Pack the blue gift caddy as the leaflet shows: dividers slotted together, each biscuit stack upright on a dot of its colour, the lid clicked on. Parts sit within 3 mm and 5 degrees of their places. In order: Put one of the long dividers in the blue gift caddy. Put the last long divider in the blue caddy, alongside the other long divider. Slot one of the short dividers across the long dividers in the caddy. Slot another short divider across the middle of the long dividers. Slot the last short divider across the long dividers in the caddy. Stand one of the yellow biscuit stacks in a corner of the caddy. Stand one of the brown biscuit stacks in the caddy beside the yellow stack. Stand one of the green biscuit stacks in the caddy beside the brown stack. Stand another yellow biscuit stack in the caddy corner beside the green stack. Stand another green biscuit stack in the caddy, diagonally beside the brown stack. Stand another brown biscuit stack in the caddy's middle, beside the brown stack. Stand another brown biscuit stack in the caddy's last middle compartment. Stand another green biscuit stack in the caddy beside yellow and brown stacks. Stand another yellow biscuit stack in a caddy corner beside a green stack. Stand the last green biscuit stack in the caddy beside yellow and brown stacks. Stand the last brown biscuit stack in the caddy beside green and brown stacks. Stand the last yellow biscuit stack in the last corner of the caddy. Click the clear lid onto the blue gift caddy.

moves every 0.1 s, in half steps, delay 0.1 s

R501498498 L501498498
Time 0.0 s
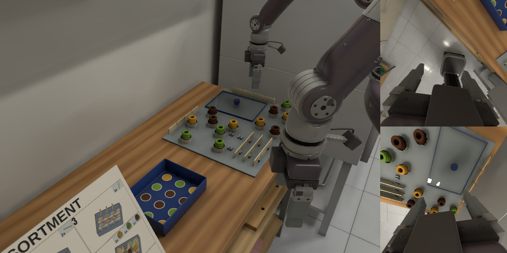C535 R566648536501600499505501600094e598540502 L549623353501600500505500600094e595512356

B501500504
B504499516
L501500498 B509499531
R499498498 B513499545
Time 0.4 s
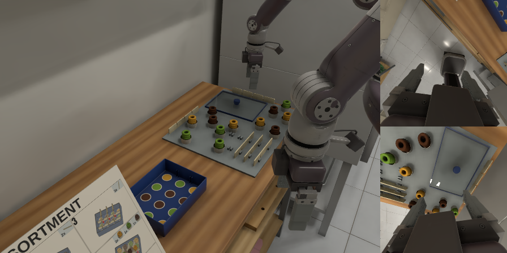C535 R558648533500600499500501600094e592540500 L550622349501600500500500600094e595513354

B516499557
B518498567
B520498573
B520499574
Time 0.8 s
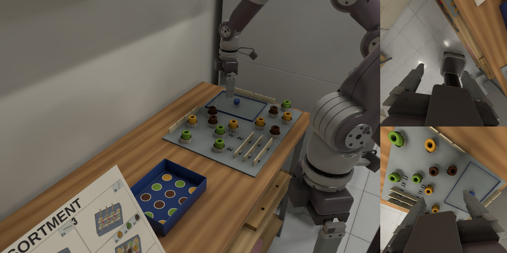C535 R529648513501600500481501598094e568540487 L554623330501600500482500598094e598513344

B520499571
B518499565
B516498557
B512499544
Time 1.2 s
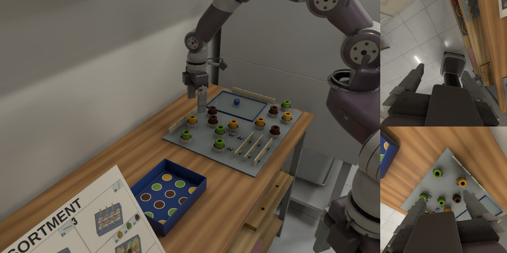C535 R503648486501600500463501593094e547540469 L563623312501600500463500593094e604512334

B508499529
B503500513
hold
hold
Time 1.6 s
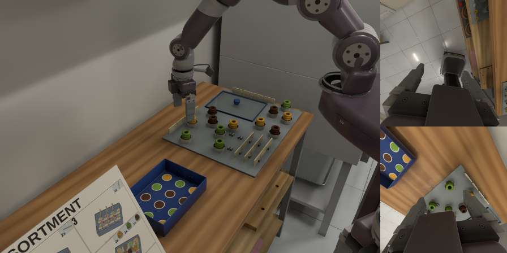C535 R497648478501600500458501591094e542540463 L566623308501600500458500591094e606512332

hold
hold
hold
hold
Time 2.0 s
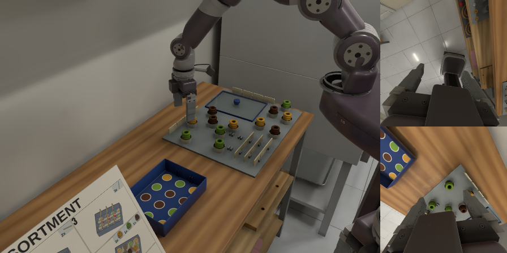C535 R497648479501600500458501591094e542540463 L566623308501600500458500591094e606513332

hold
E499500
E485503
E458510
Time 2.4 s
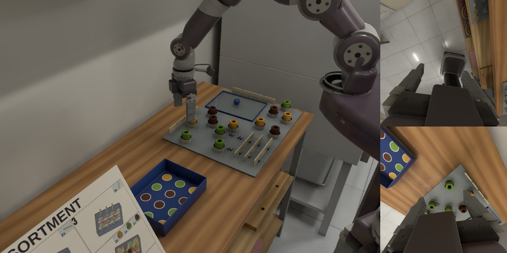C535 R497648479501600500458501591094e542540463 L566623308501600500458500591094e606513332

E424518
E392525
E371529
E364531
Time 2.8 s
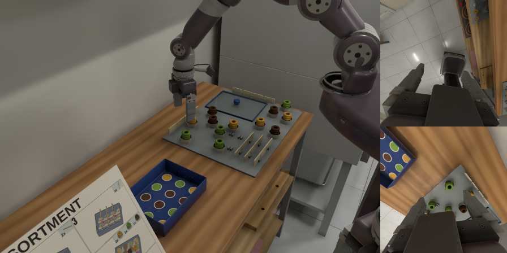C535 R497648479501600500458501591094e542540463 L566623308501600500458500591094e606513332

E373529
E396524
E431516
hold
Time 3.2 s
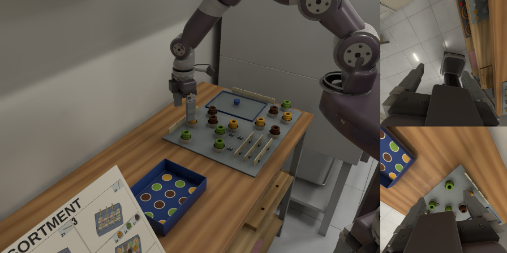C535 R497648479501600500458501591094e542540463 L566623308501600500458500591094e606513332

hold
hold
hold
hold
hold
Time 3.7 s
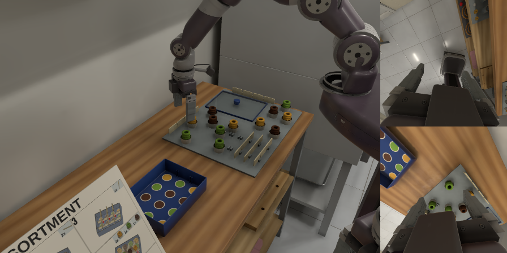C535 R497648479501600500458501591094e542540463 L566623308501600500458500591094e606513332

R505500520501492501460
R508504541501482501460
R514508571501476501460
R516510594500474500479
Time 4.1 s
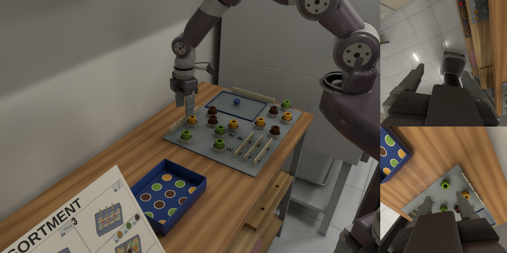C535 R498649484500600500451500587054e542541465 L566623308501600500458500591094e606513332

R517512607500472500500
R518512608500472500500
R519512607501472501500
R520512604501470501500
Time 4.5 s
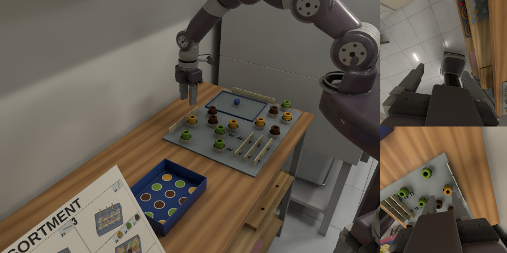C535 R502652509500600499432501574041e545549481 L566623308501600500458500591094e606513332

R517512593503470500500
R514512580503472500500
R510510558503478500500
R508506539501484501500
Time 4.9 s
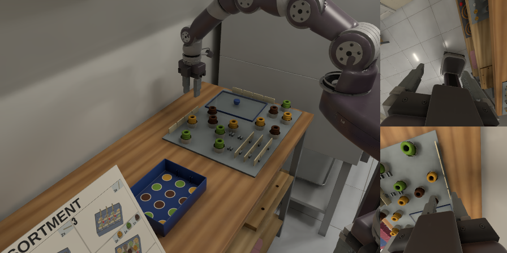C535 R504655525501600499420501560041e547556488 L566623308501600500458500591094e606513332

R505500517501490501500
R504498504
hold
R501498499
hold
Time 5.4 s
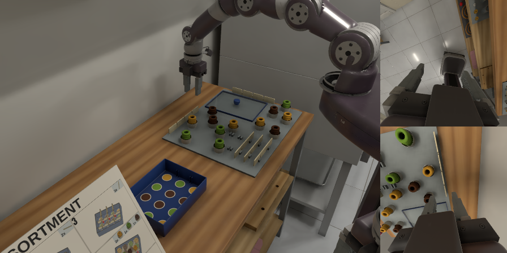C535 R505656529500600500417500555041e548559491 L566623308501600500458500591094e606513332

hold
R503496497
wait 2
R504496499
hold
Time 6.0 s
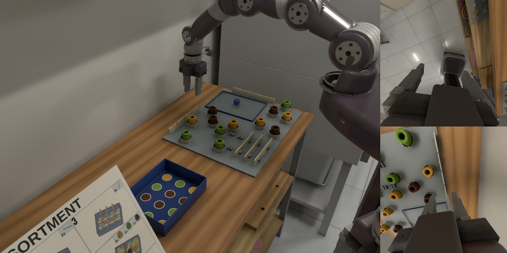C535 R505656528500600500417500555041e548559491 L566623308501600500458500591094e606513332

hold
hold
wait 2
R496508490501500501474
R488520481
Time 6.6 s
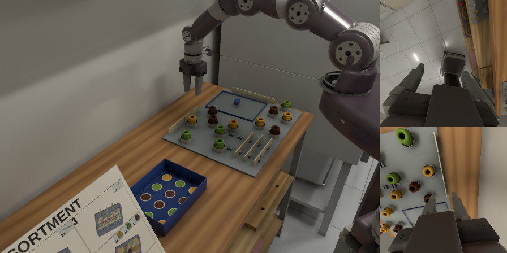C535 R505656528500600500417500555036e547559491 L566623308501600500458500591094e606513332

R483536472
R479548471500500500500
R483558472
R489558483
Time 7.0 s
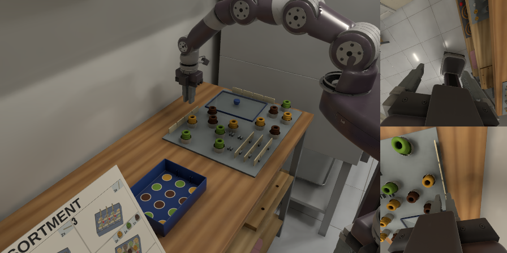C535 R501665523500600500417500555015e545564489 L566623308501600500458500591094e606513332

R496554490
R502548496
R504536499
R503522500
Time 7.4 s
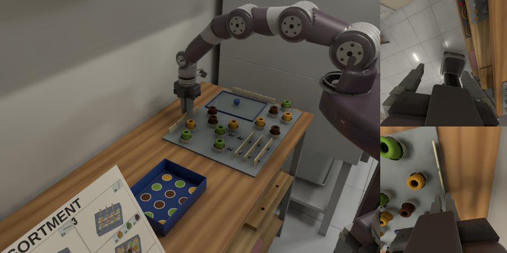C535 R499676521500600500417500555015e543575488 L566623308501600500458500591094e606513332

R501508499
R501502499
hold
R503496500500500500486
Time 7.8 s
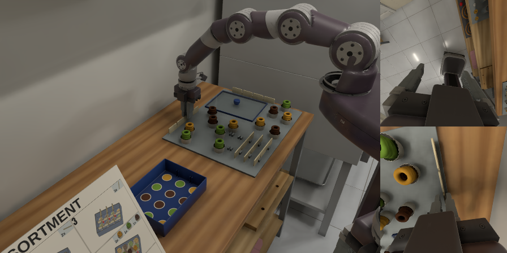C535 R499679521500600500417500555015e543578488 L566623308501600500458500591094e606513332

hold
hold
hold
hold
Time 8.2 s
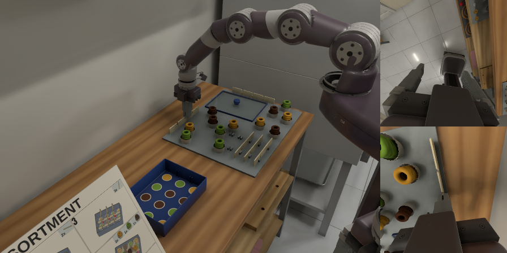C535 R499678521500600500417500555002e543578488 L566623308501600500458500591094e606513332

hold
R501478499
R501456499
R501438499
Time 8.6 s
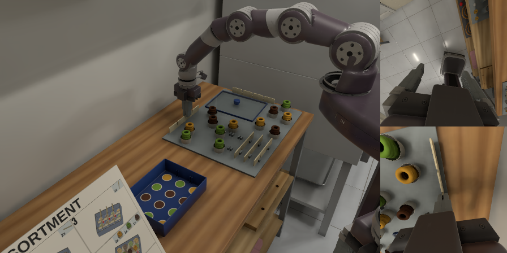C535 R499674521500600500417500555002e543574488 L566623308501600500458500591094e606513332

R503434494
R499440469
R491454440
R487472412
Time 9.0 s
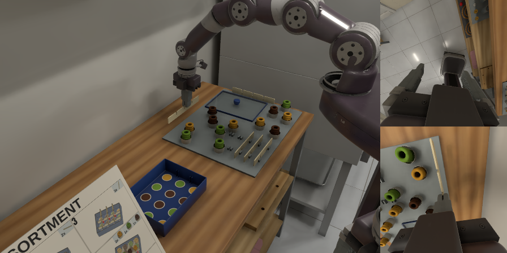C535 R499664517500600500417499555002e543564486 L566623308501600500458500591094e606513332

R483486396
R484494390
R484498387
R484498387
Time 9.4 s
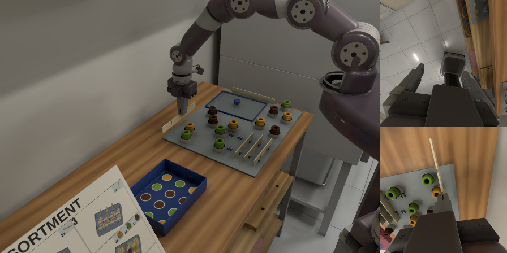C535 R494661493500600501417500555002e538555472 L566623308501600500458500591094e606513332

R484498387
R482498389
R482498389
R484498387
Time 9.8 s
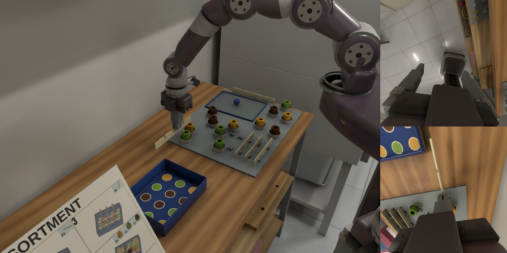C535 R490661470500600501417500555002e535552458 L566623308501600500458500591094e606513332

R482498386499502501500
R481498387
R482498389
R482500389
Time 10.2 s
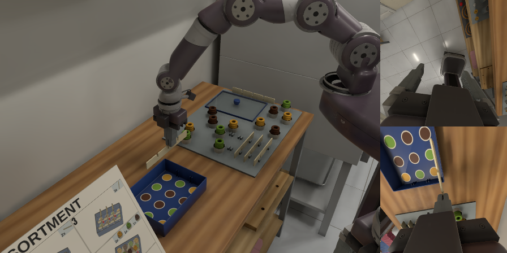C535 R486661447500600501417499556002e533553444 L566623308501600500458500591094e606512332

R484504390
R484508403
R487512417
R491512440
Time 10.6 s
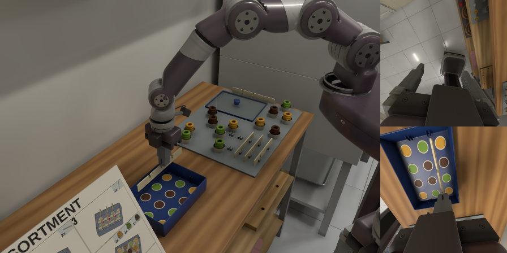C535 R483663429500600501417500556002e532556434 L566623308501600500458500591094e606512332

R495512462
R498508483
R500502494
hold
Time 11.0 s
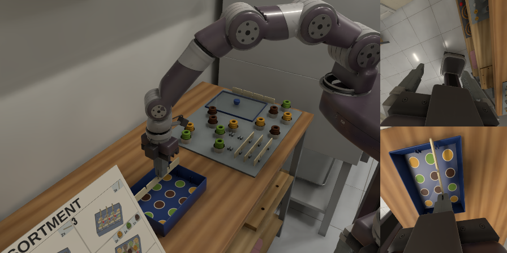C535 R481665421500600500417500556002e531560429 L566623308501600500458500591094e606512332

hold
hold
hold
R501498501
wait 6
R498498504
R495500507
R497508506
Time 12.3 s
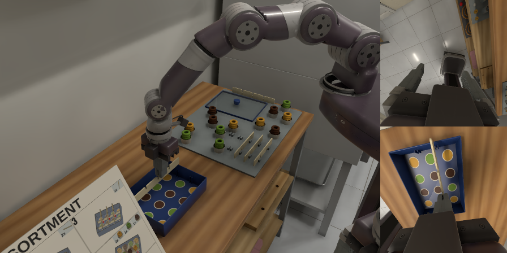C535 R481665422500600500417500556002e531561429 L566623308501600500458500591094e606512332

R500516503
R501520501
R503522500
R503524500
